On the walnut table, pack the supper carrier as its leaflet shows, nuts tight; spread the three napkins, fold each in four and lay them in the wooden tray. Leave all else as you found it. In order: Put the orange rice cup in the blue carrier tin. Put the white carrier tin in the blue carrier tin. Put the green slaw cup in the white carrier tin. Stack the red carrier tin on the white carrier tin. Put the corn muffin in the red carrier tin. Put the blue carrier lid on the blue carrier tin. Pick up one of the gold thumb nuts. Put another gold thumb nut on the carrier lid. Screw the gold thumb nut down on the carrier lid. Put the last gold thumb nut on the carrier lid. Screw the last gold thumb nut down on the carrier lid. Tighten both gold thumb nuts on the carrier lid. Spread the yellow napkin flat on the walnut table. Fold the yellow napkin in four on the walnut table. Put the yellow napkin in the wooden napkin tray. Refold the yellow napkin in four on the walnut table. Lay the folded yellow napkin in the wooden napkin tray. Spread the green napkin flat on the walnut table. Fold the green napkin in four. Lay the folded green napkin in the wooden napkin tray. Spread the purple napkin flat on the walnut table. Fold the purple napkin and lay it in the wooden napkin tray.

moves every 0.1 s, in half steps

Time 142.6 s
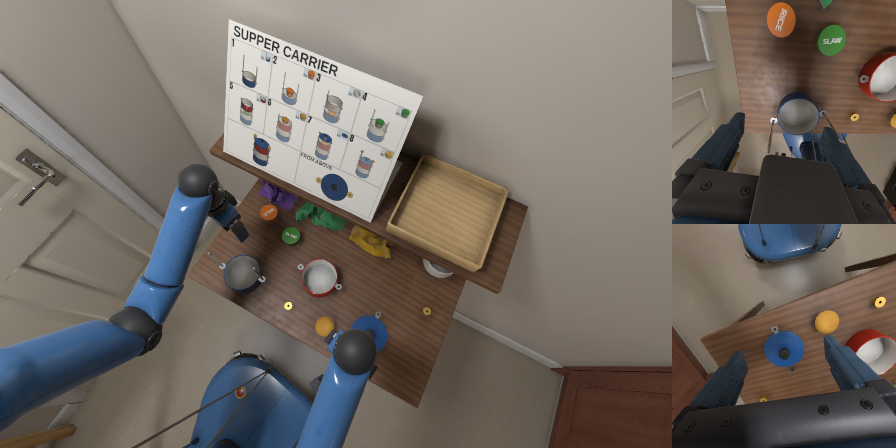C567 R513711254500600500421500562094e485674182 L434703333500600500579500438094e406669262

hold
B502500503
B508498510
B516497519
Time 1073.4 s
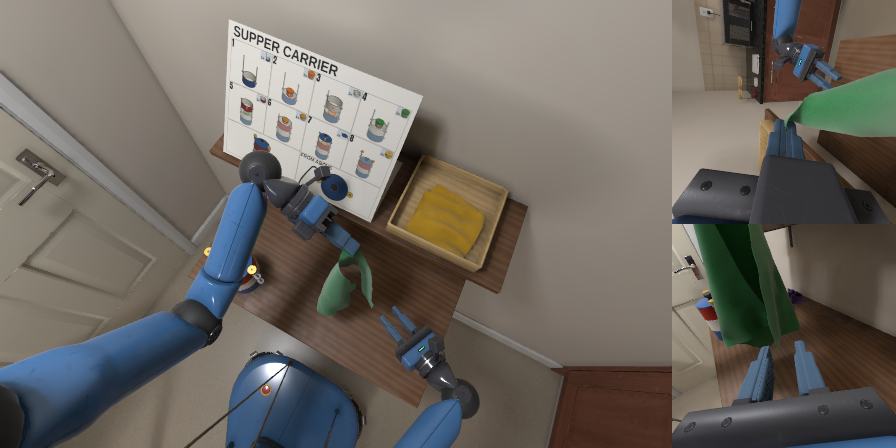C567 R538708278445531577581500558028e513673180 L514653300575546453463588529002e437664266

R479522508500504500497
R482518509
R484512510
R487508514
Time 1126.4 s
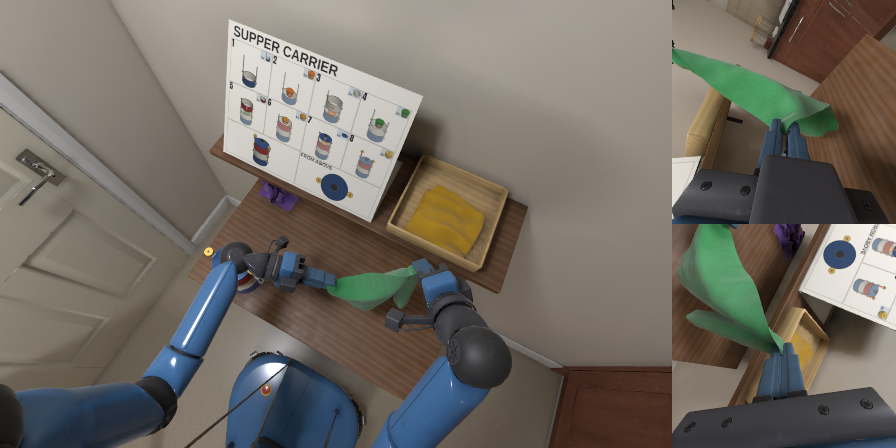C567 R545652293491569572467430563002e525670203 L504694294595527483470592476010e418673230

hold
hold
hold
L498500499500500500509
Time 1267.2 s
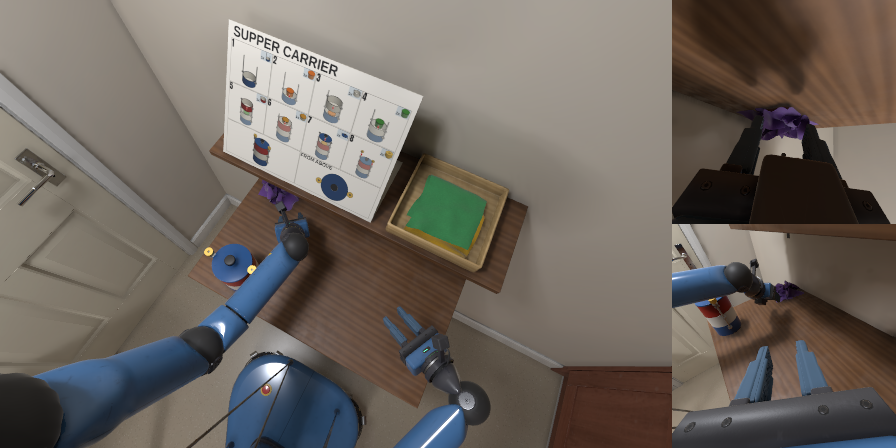C567 R539700276448541575582500557031e511685178 L468743358484572567403500477048e434681254

L493512525490502498500
L493512525490502498500
L494512526492504498500
L493512525492504498500
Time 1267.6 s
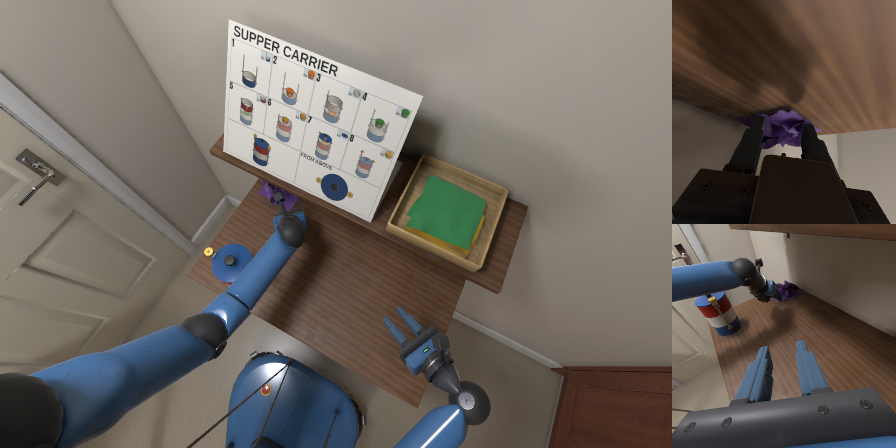C567 R539700276448541575582500557031e511685178 L467746363486577563402500479047e436679260

L493510525492502498497
L493512523492502498500
L495512520493502497500
L497510516495502497500
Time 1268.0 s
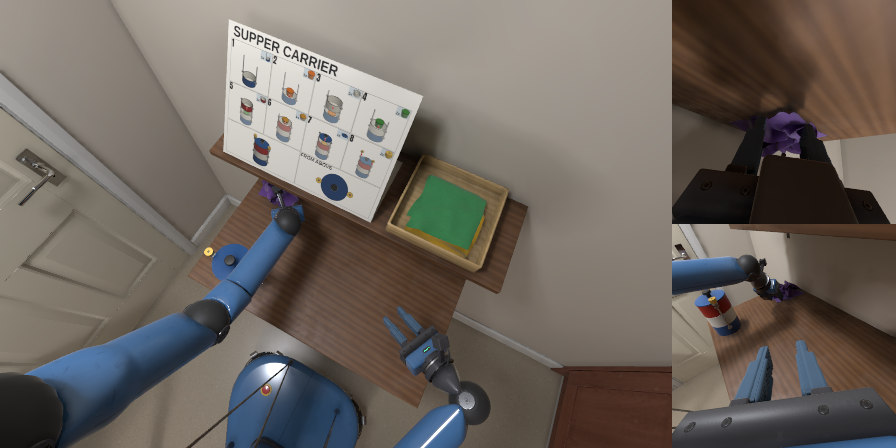C567 R539700276448541575582500557031e511685178 L465749369489581558402500481044e437676267

L496510514
L498512510
L498512508
L498510508
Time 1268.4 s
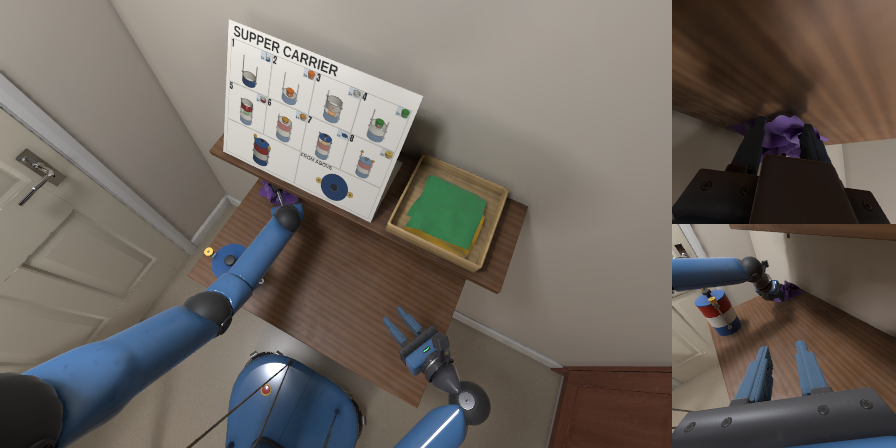C567 R539700276448541575582500557031e511685178 L465751372489581557402500481044e438674271

L498512508
L498512508
L498510508
L498512508
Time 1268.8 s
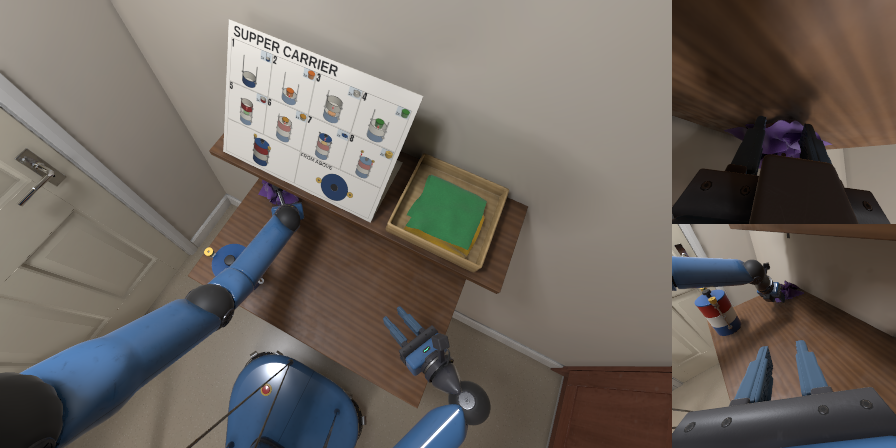C567 R539700276448541575582500557031e511685178 L464754373489581557402500481044e439672274

L498510508
L498508508
L499508506
L500506504
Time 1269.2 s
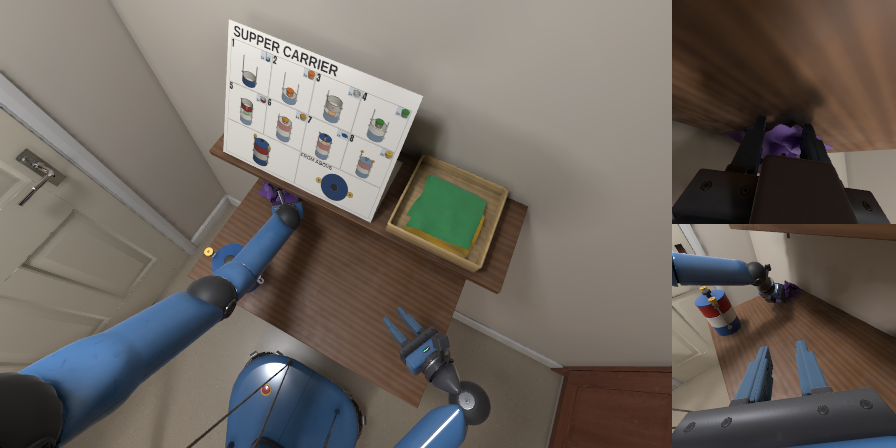C567 R539700276448541575582500557031e511685178 L464756375489581557402500481044e441669278

L499504502
hold
L499502502
hold
hold
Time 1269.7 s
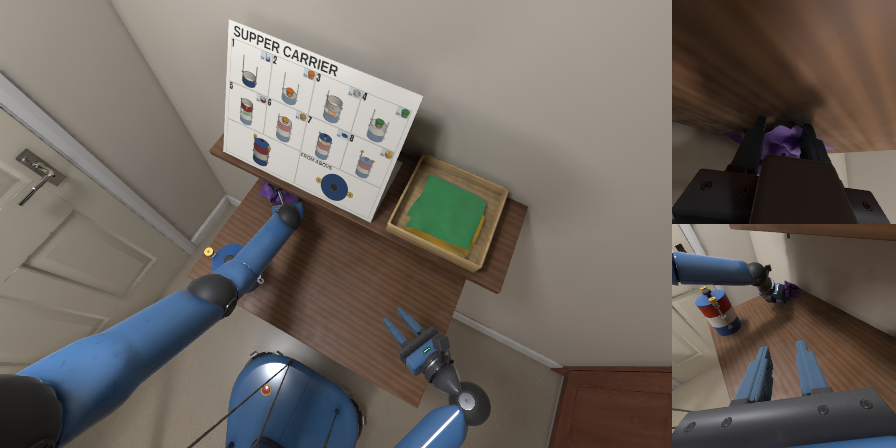C567 R539700276448541575582500557031e511685178 L464756375489581557402500481044e441668279

L499502502500500500494
hold
hold
hold
hold
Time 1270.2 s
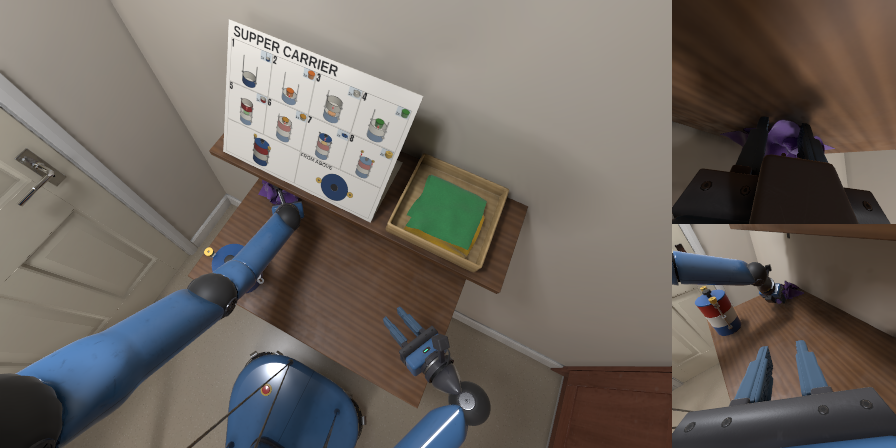C567 R539700276448541575582500557031e511685178 L464756375489581557402500481038e441668279

hold
R500500500
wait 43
L500502500500502500493
hold
hold
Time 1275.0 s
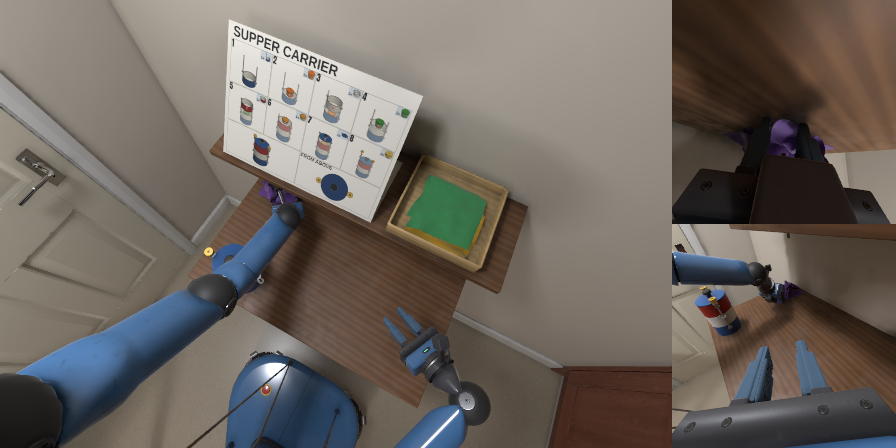C567 R539700276448541575582500557031e511685178 L464756375489581557402500482032e441668279

hold
hold
L500502500500500500493
hold
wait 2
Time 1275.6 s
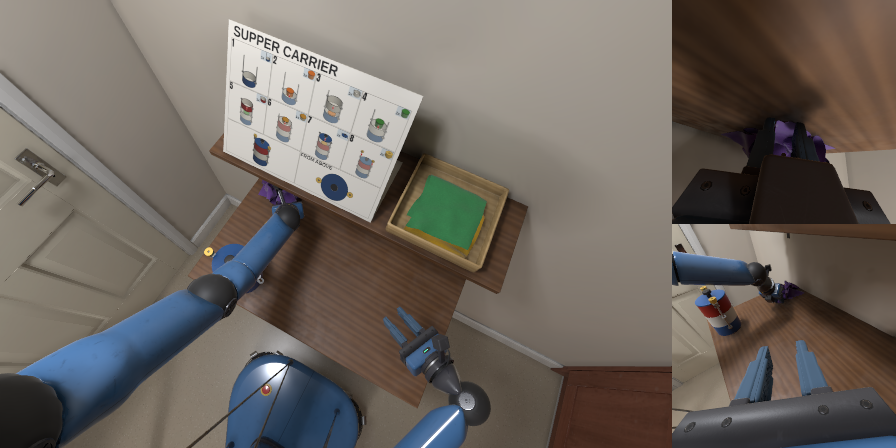C567 R539700276448541575582500557031e511685178 L464756375489581558402500482024e441668279

L500502500500500500494
hold
hold
L500502500498500499493
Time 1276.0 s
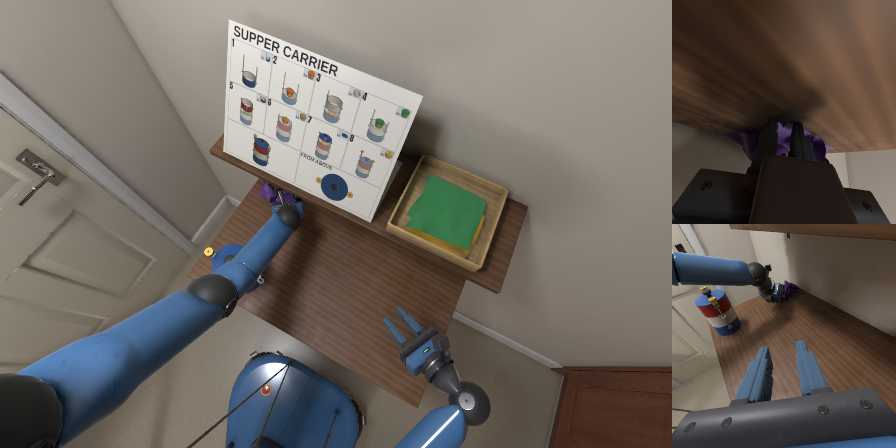C567 R539700276448541575582500557031e511685178 L464756375489581558402500482019e441668279

hold
hold
hold
L499502502500500500496
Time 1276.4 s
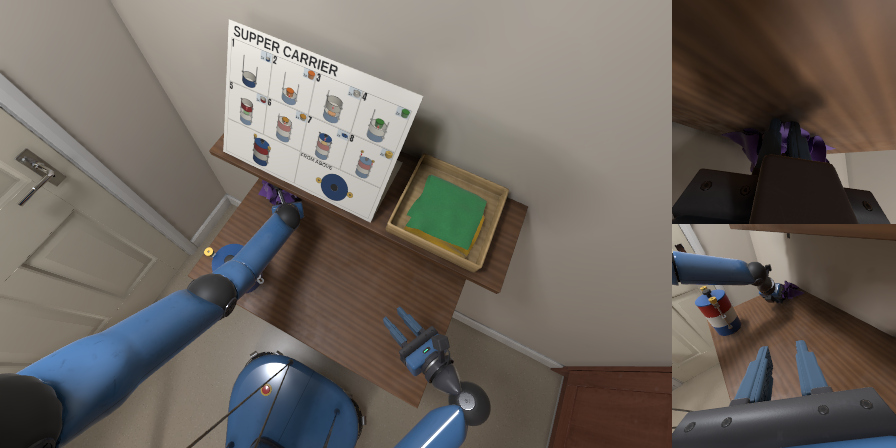C567 R539700276448541575582500557031e511685178 L464756375490581557402500482006e441668279

hold
L499502502500500500504
hold
hold
hold
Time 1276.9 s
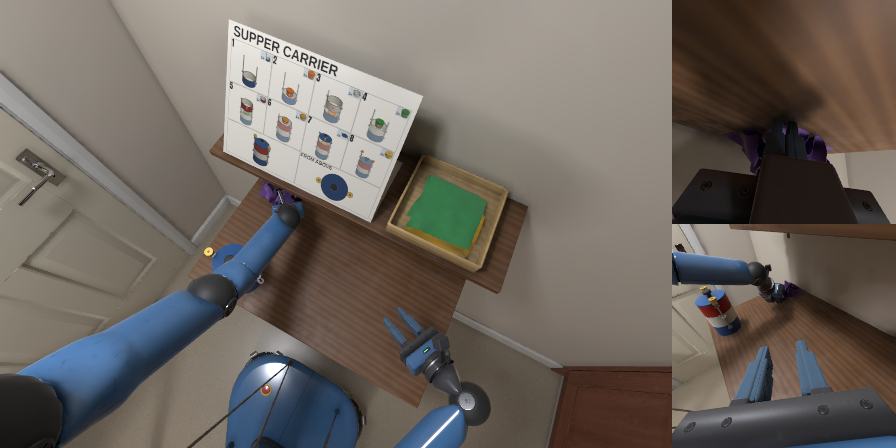C567 R539700276448541575582500557031e511685178 L464756375490582557402500482009e441668279

L499502502501500498497
hold
hold
L499502502500500500504
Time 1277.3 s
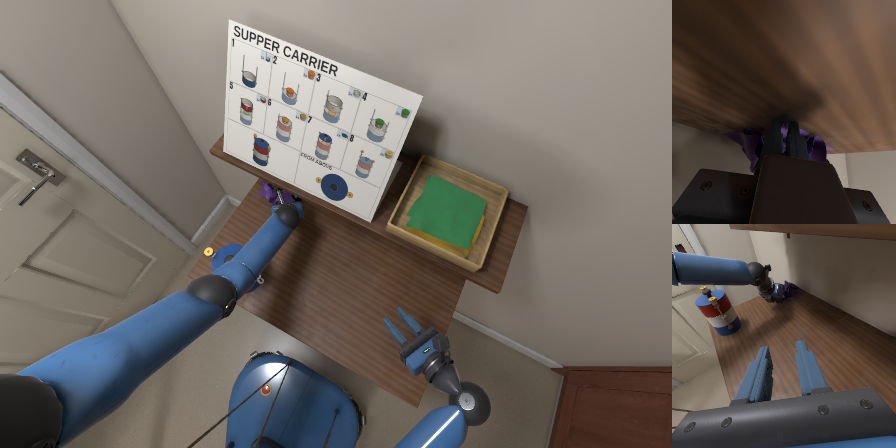C567 R539700276448541575582500557031e511685178 L464756375490581557402501482004e441668279

L501502503500500500504
L501502503502500501504
hold
L502502501500500500500
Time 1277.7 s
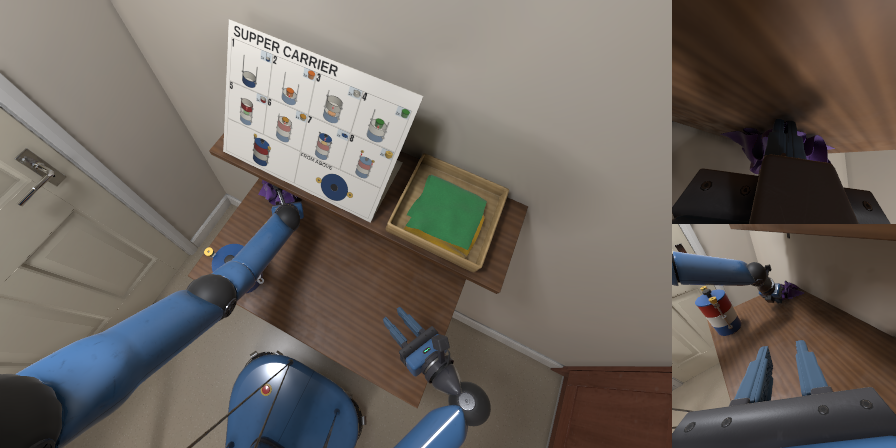C567 R539700276448541575582499557031e511685178 L464756375490581558402500482003e441668279

hold
hold
hold
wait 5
L502500501
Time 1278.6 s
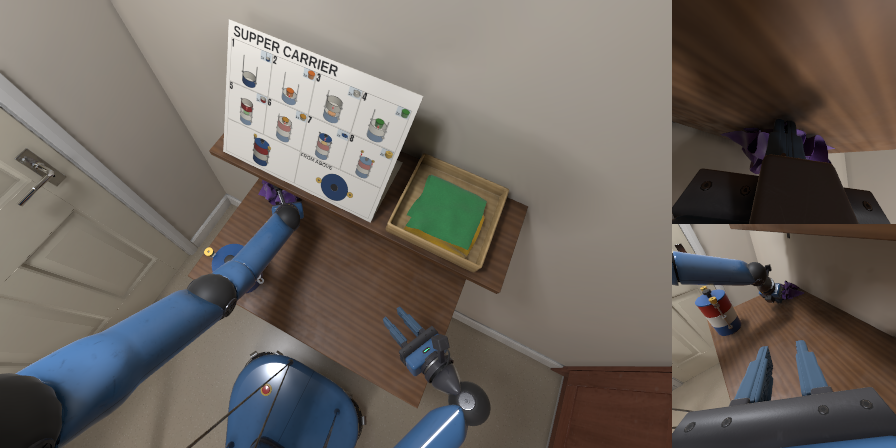C567 R539700276448541575582499557031e511685178 L464756375489581557402500482002e441668279

L503498499
L502496496
L502492492503500499500
L503488488504500500500
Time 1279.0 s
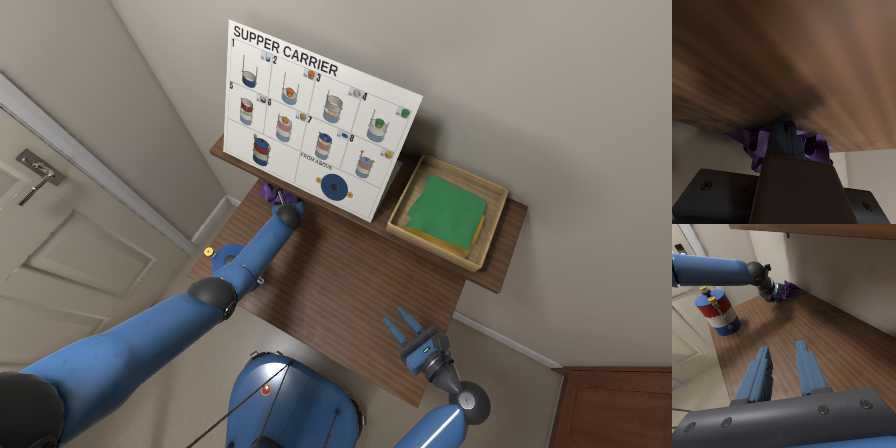C567 R539700276448541575582500557031e511685178 L465755374490581558402501482002e440670277

L504484486
L506482487504498500500
L507482486504498500500
L507484486504500502500
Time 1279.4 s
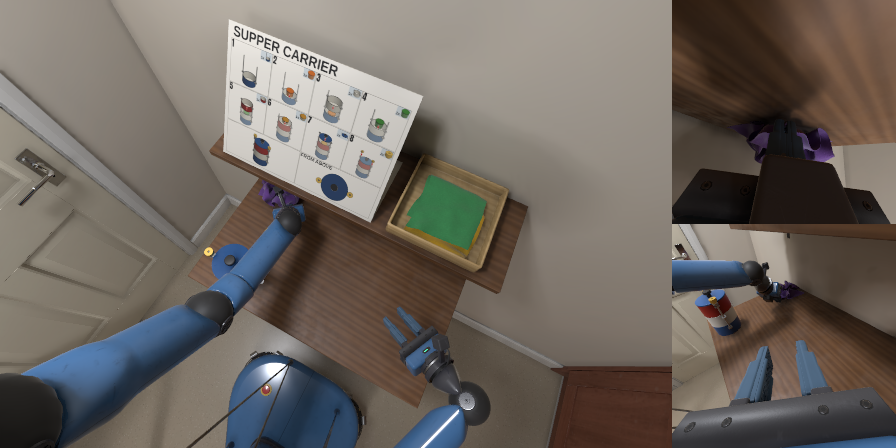C567 R539700276448541575582500557031e511685178 L466752372489579560402501481002e439674271

L508482484504500500500
L507480481504498500500
L508482477504498500500
L512482475507498499500
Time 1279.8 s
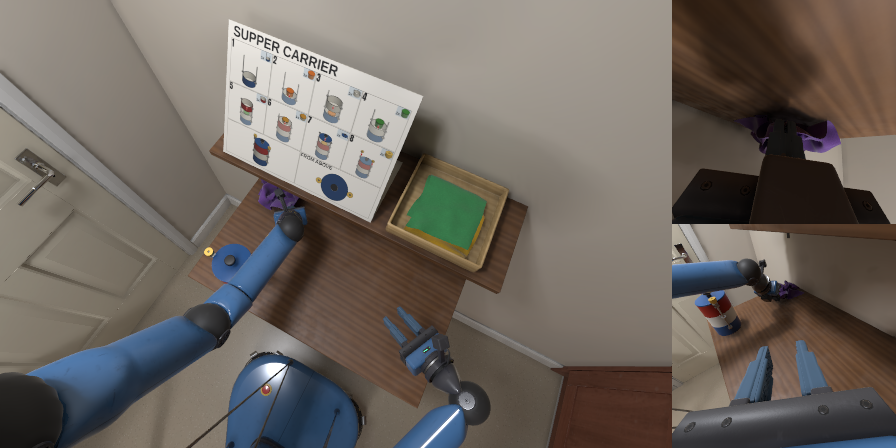C567 R539700276448541575582500557031e511685178 L468748367489577563402502480002e437677264

L514482469507498499500
L516482466505500498500
L519482465505500498500
L519482465507498499500
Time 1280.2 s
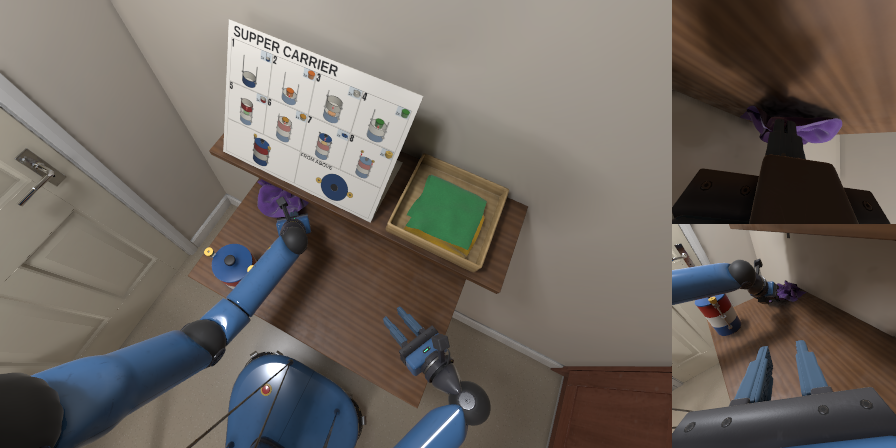C567 R539700276448541575582500557031e511685178 L471744360489574566402504480002e435680256

L518482462507498499500
L518482462506498496500
L520480463506498496500
L518478462506498496500
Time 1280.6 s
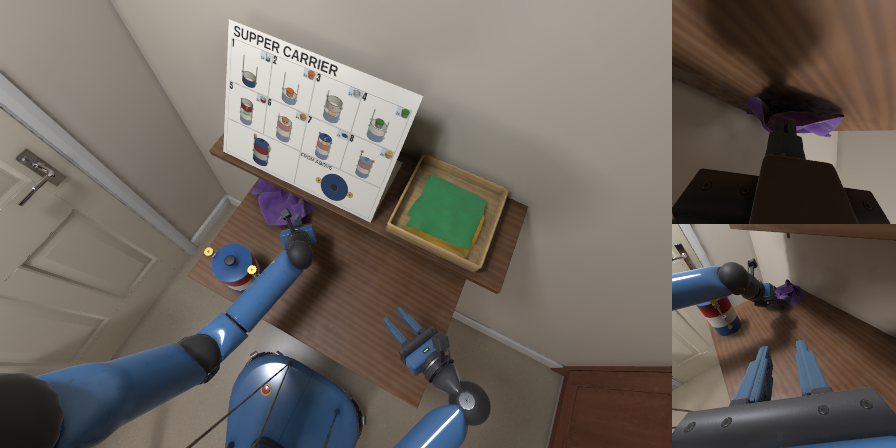C567 R539700276448541575582500557031e511685178 L475740352490571569403507478002e433682249

L519478460507498494500
L519474460507500494500
L518472462506500492500
L518470462505498489500
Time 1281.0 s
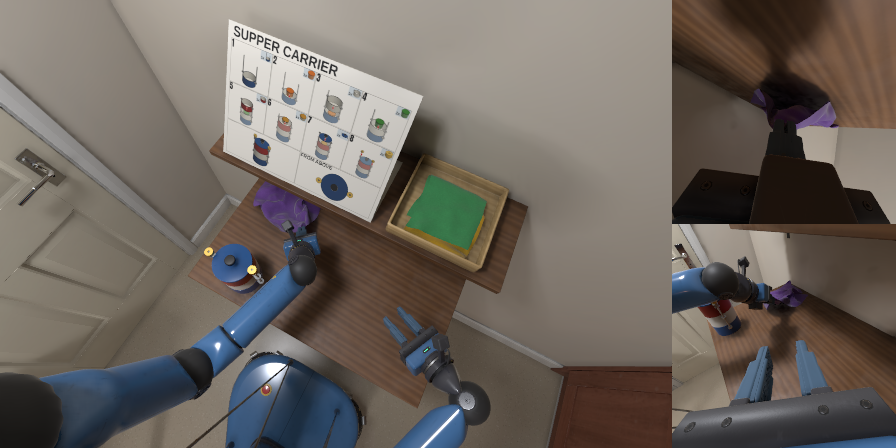C567 R539700276448541575582500557031e511685178 L479734343492568573403513478002e429684242

L519466460503498488500
L518466457503500488500
L517466459505500489500
L517466459506498487500
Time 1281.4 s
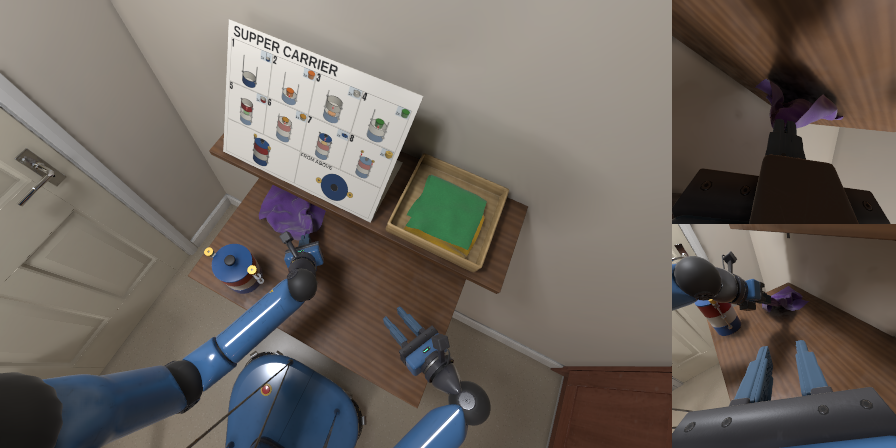C567 R539700276448541575582500557031e511685178 L483726334498566575405522478002e425685237

L517464459504498486500
L516462461503500488500
L517462464503500488500
L516460466502500486500
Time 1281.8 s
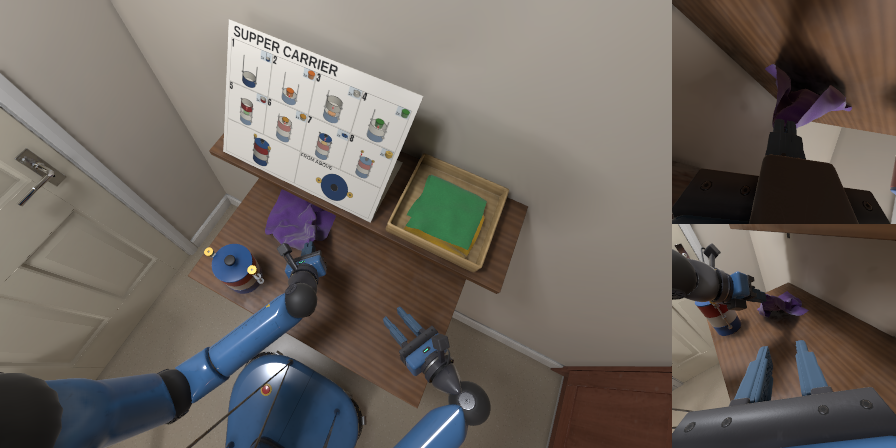C567 R539700276448541575582500557031e511685178 L487718325503563577408532478002e421685232

L514458469502502486500
L515454474500502487500
L514450475500502487500
L513448477499502484500
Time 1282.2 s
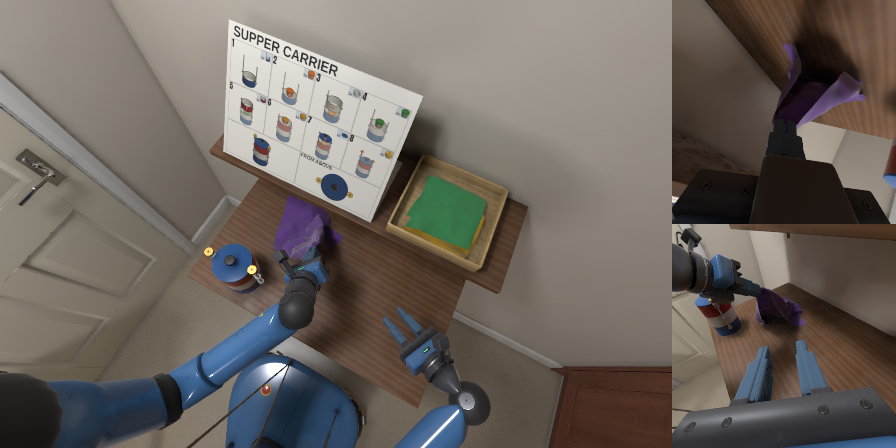C567 R539700276448541575582500557031e511685178 L490708318511562577411542479002e418685230

L514448480499504484500
L513448482499504484500
L511446481499504484500
L511446481499504484500
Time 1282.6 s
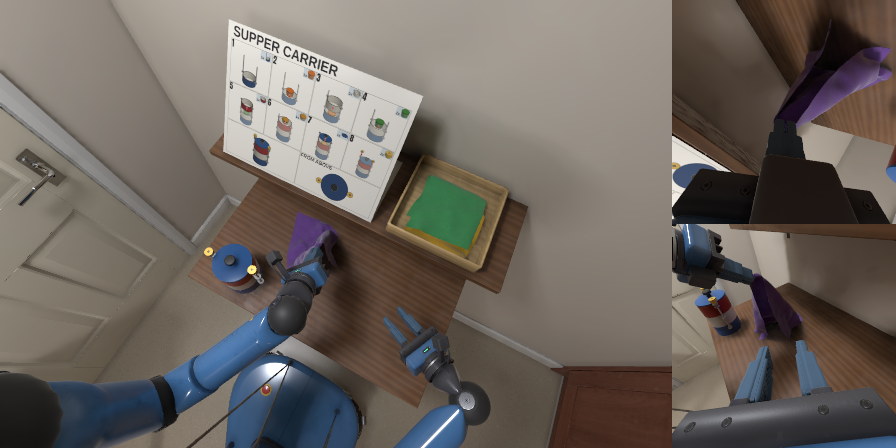C567 R539700276448541575582500557031e511685178 L493696314521561576417552481002e416685229

L511448481498504486500
L512448484498502486500
L513450486496502485500
L512452488495504487500
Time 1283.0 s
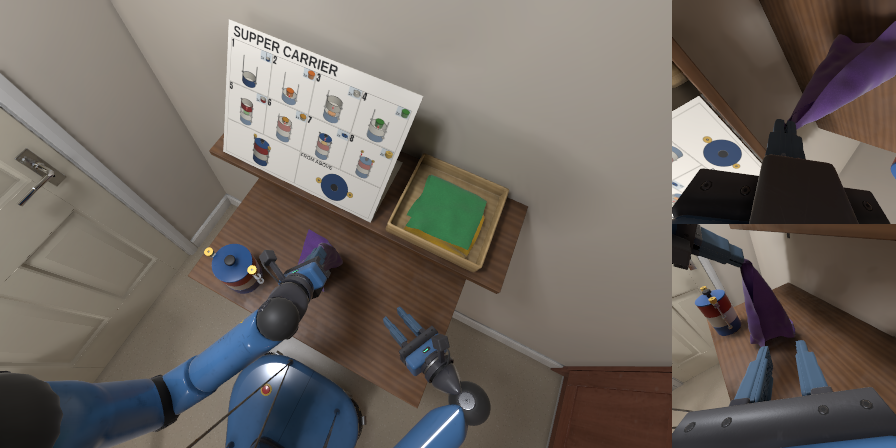C567 R539700276448541575582500557031e511685178 L496685310530560574423561482002e417685230

L509452491494504489500
L509454495493504490500
L508456497493504490500
L508456497493502490500
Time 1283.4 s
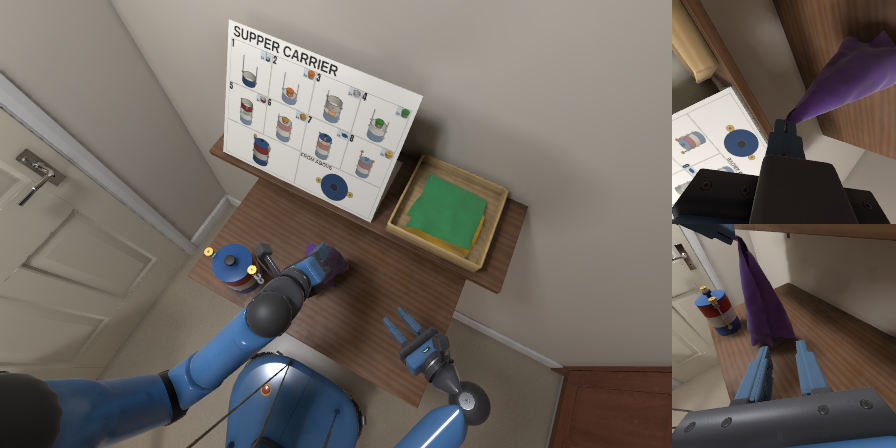C567 R539700276448541575582500557031e511685178 L498675309537561571427566481002e421685233

L508456497493502492500
L510456498493504492500
L510456498493504490500
L507456499493504490500
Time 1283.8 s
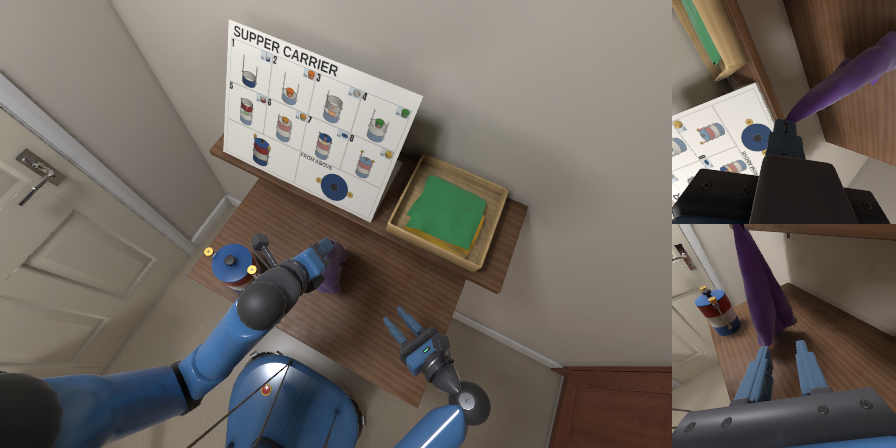C567 R539700276448541575582500557031e511685178 L500665308543561566432570479002e428685237

L507456499493504492500
L508460497494502493500
L508464497494502493500
L505470498496502494500
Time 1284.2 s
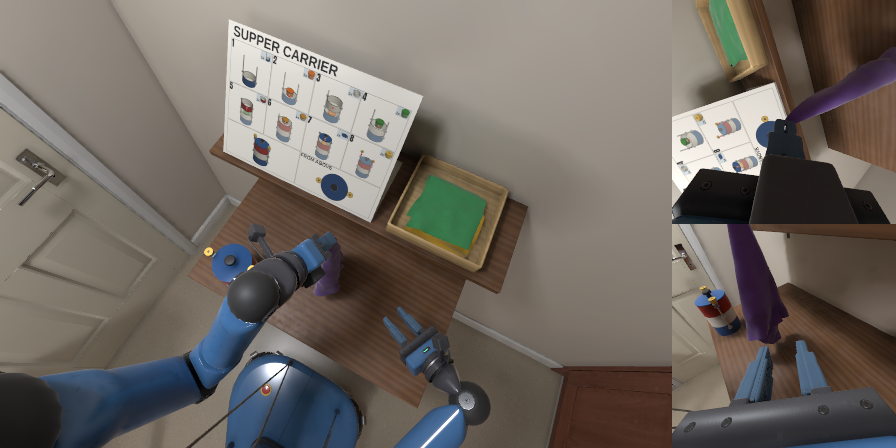C567 R539700276448541575582500557031e511685178 L502656308548562562435573477002e434683243

L503476499495502496500
L503484499497502496500
L502488501
hold
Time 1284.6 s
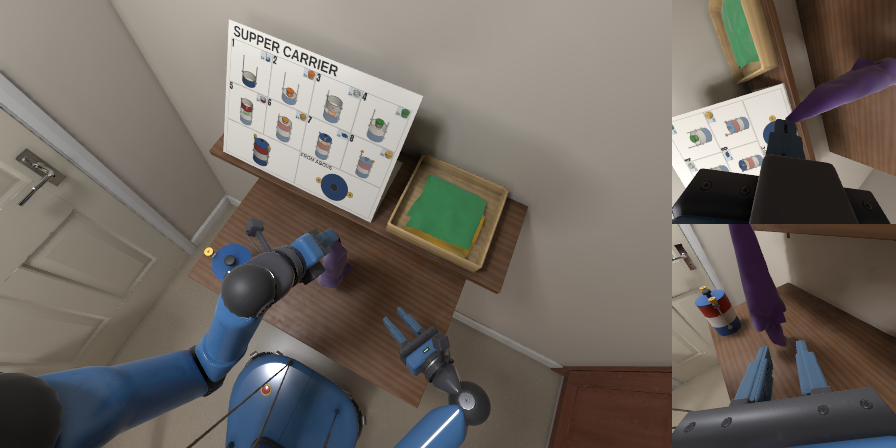C567 R539700276448541575582500557031e511685178 L502652308550562561437574477002e437682245

hold
hold
hold
hold
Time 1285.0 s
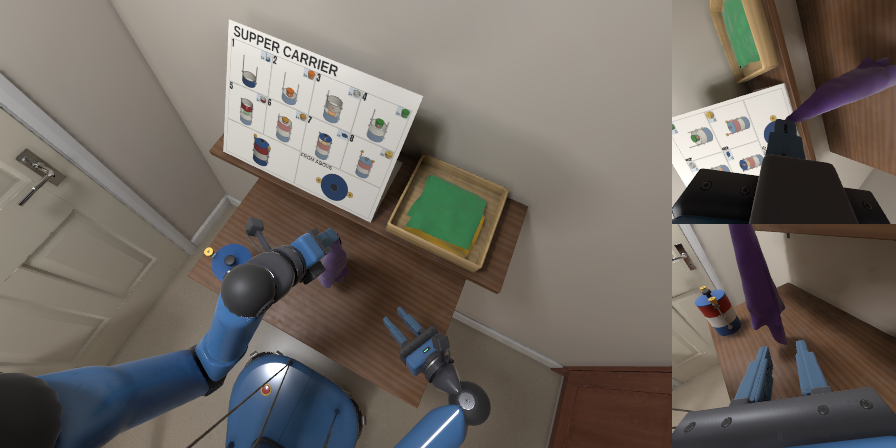C567 R539700276448541575582500557031e511685178 L502652308550562561437574477002e438682245

hold
hold
hold
hold
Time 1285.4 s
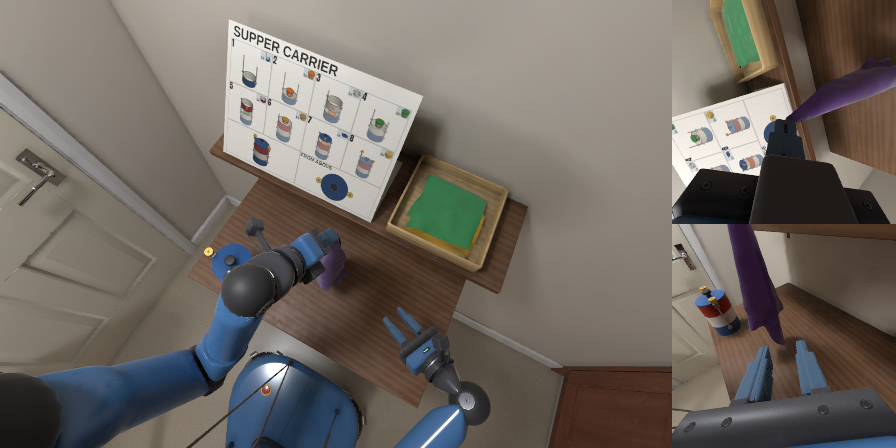C567 R539700276448541575582500557031e511685178 L502652308550562561437574477002e438682245

hold
hold
hold
hold
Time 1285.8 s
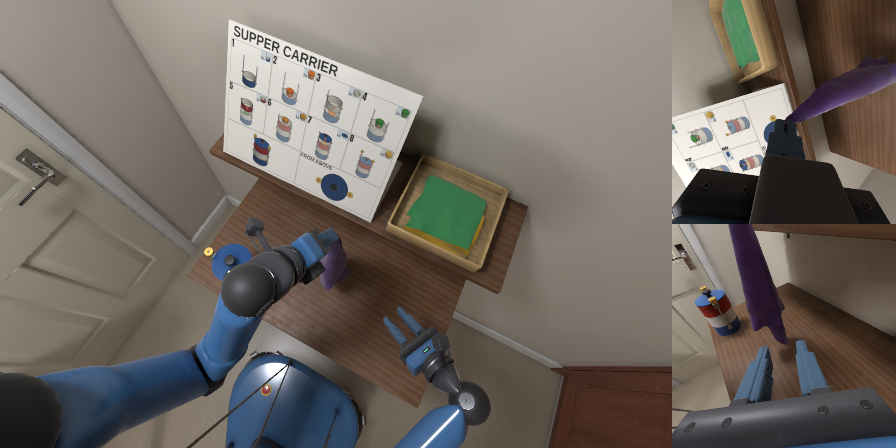C567 R539700276448541575582500557031e511685178 L502652308550562561437574477002e438682245

hold
hold
hold
hold
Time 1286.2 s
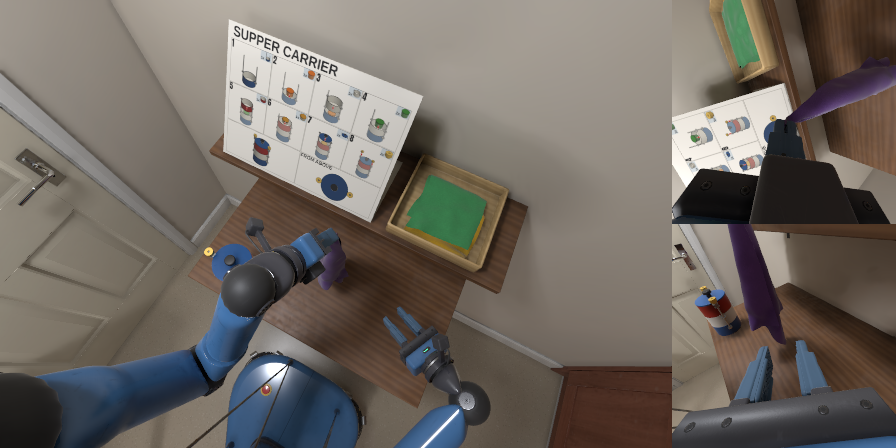C567 R539700276448541575582500557031e511685178 L502652308550562561437574477002e438682245

hold
hold
hold
L500500500498502499500
R497500501502500501500 L500500500498504499500
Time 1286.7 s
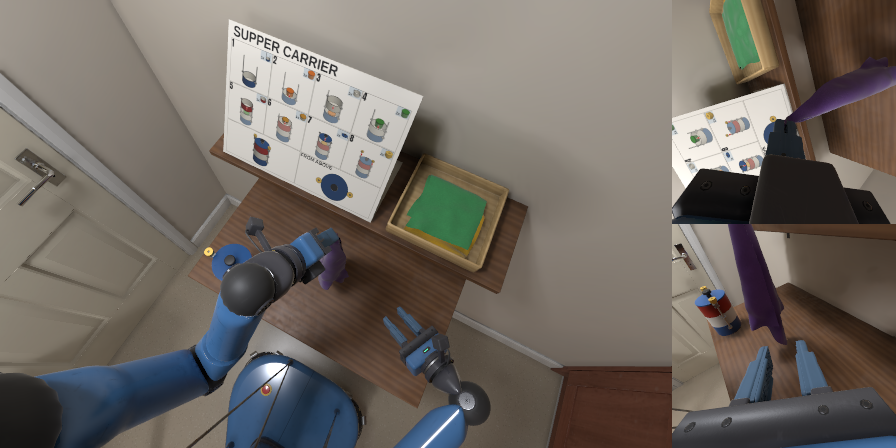C567 R539700276448541575582499557031e511685178 L502652308551562560437574477002e438682245

R497502501 L502498501501506498500
R497502501500498500500 L503498499501508498500
R497502501500496500500 L503500499500508500500
R496504503 L502500501500510500500
